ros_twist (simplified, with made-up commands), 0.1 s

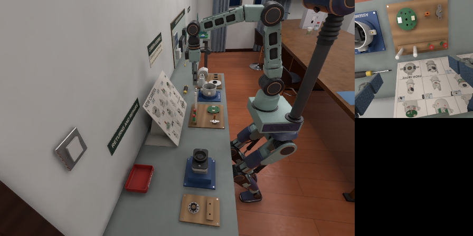R 454 -60 246, 0 0 -100, 0 100 0, 138. Base. Camera 491 938 731, 7 -79 -61, -100 -3 -7

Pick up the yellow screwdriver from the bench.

twist: {linear: {x: 0.000, y: 0.000, z: 0.000}, angular: {x: 0.00, y: 0.00, z: 0.00}}
gripper: {position: 0.138}
cmd_vel: {linear: {x: 0.026, y: -0.096}, angular: {z: 0.01}}
